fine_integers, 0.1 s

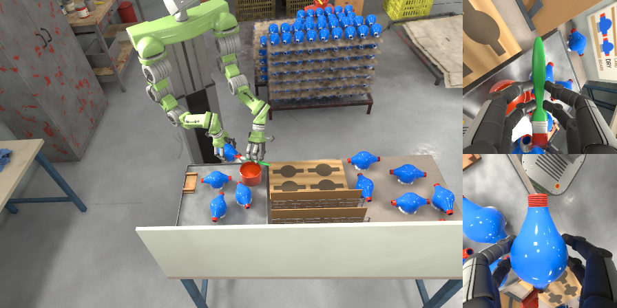R 415 -29 160, 2 22 -98, -52 84 17, 69, tips 19 -43 146, 18 42 146, -18 42 146, -18 -43 146. L 582 46 205, 41 -43 -80, 32 -76 57, 12, tips 18 12 145, 18 -16 146, -18 -11 146, -18 10 145. Base. Camera 1538 -411 1396, -65 23 -73, 45 88 -12
41472,-2940,16037,-8191,29342,3108,6900,1877,-4341,14631,1842,4160,14641,-1842,4157,14625,-1842,-4350,14621,58226,4644,20510,24911,5895,4262,1197,1850,1212,14546,1842,-1585,14610,-1842,-1139,14566,-1842,1047,14534,0,0,0

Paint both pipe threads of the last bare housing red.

41480,-2947,16242,-8149,29348,3107,5440,1854,-907,13756,2242,-1043,12547,-1442,-1050,12626,-1442,1046,12618,58003,5327,21044,24930,5855,4207,0,1845,-2007,12520,1842,2944,11505,-1842,3183,11338,-1842,-3194,11363,-16,-7,-1
